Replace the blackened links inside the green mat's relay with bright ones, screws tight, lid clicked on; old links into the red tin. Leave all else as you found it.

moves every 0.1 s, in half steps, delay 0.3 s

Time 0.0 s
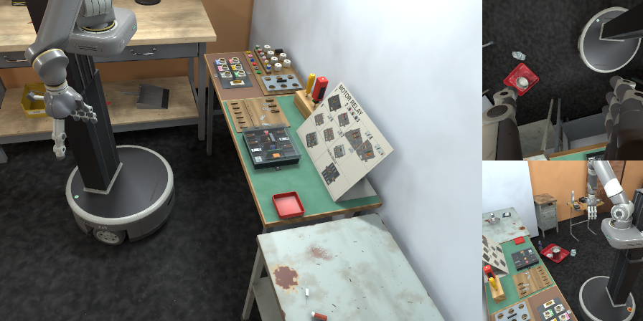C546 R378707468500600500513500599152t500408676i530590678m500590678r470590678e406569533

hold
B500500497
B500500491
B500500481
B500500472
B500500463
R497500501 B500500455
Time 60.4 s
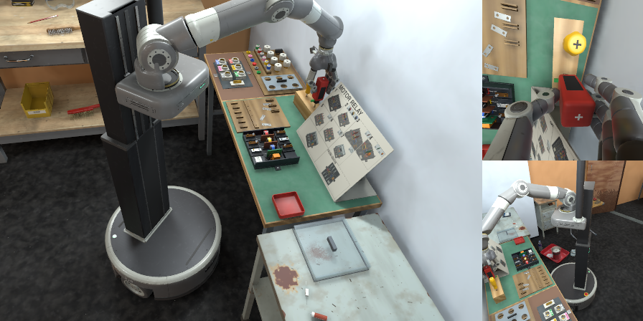C546 R605724587507600500594493533035t500485678i530556682m500543683r470548680e534611529

hold
Rt500479500i500498497m500518500
Rt500476500m500526499
Rt500478499i500499497
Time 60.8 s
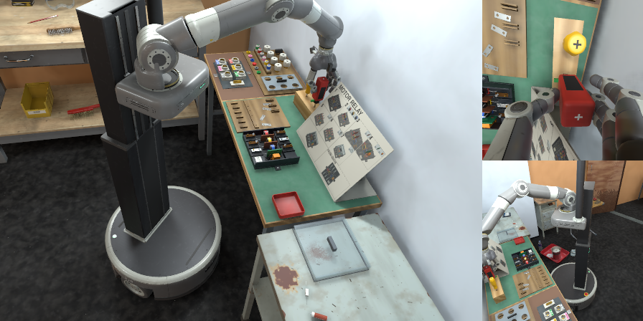C546 R605724587507600500594493533036t500484678i530554682m500543683r470553679e534611529

R498500499t500475498m500514497
Rt500476497m500500497r500500499
Rt500484498m500498498
Rt500492499m500496498
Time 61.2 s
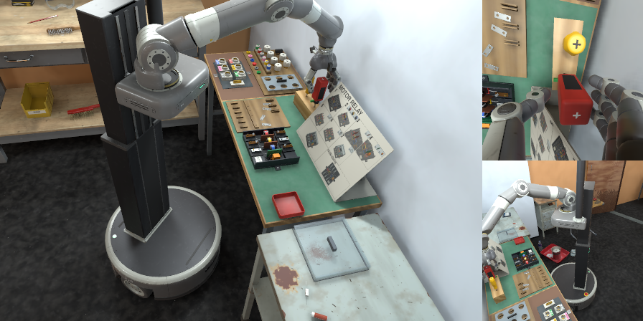C546 R605724587507600500594493533082t500462678i530553678m500567682r470553679e534611528

Rt500499500m500495498
Rt500501500m500495498
R500500500
Rm500499499
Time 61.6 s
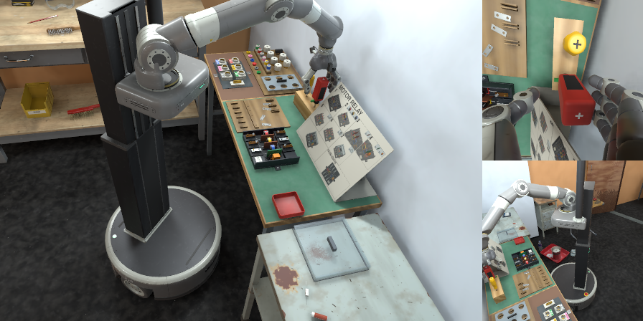C546 R605724587507600500594493533091t500446676i530553678m500561679r470553678e534611528

hold
R500494500499500502500
R500466500500500504500
R500434500501500507500
R499406497500500509500e491472491
R493400492500500509500e489466490
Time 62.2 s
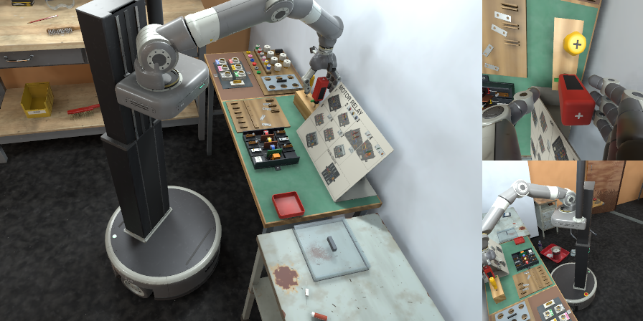C546 R605723587506600500594494533088t500447676i530553678m500559678r470553678e533610529

R474436468e483446468
R450478440e479432444
R434496423499500502500e473428434
R424498411
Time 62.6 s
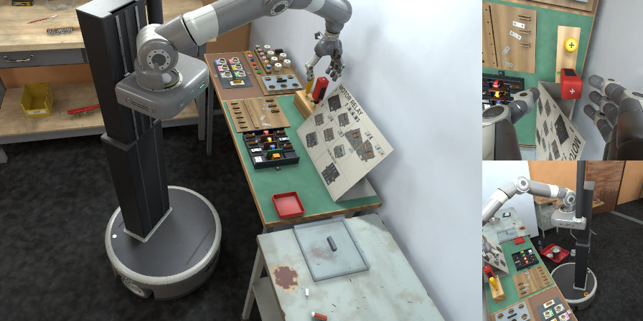C546 R603703584501600500594499534088t500447676i530553678m500559678r470553678e530600524

R425504414
R440510433
R463514458
R484510483
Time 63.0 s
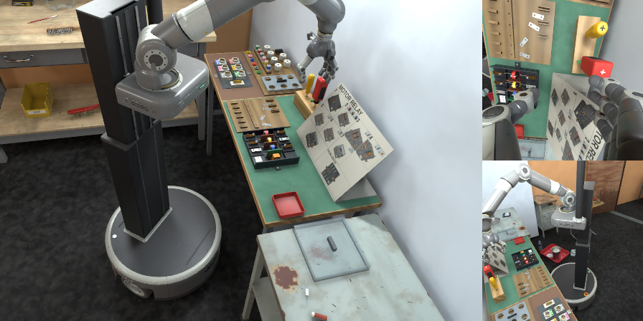C546 R589703568501600500594499534088t500447676i530553678m500559678r470553678e522584509

hold
hold
hold
Rt500496501i500508501m500503501r500508501
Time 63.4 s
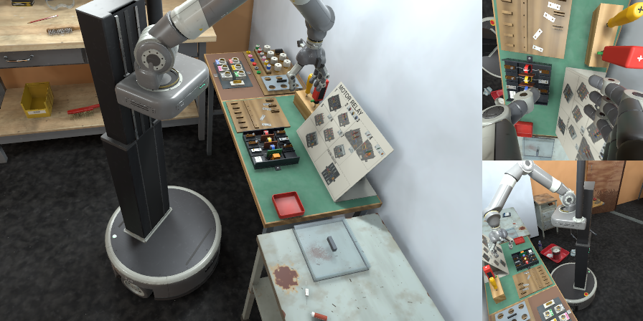C546 R582705560501600500594499534088t500447676i530553678m500559678r470553678e520580506

Rt500484503i500530499m500513502r500530500
Rt500471502i500543496m500523501r500547494
Rt500467499i500558482m500526499r500554485
Rt500476498i500545480m500520498r500539483
